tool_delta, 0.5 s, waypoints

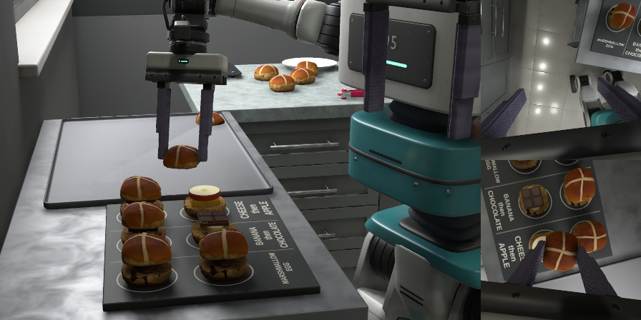R -98 349 1138, -6 96 -27, -98 0 20, 57. L 194 193 779, 0 100 0, -48 0 88, 128. Base. Camera 465, 0 30 95, 100 0 0

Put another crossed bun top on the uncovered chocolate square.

R586431542510501464499 L500500500 B500500500
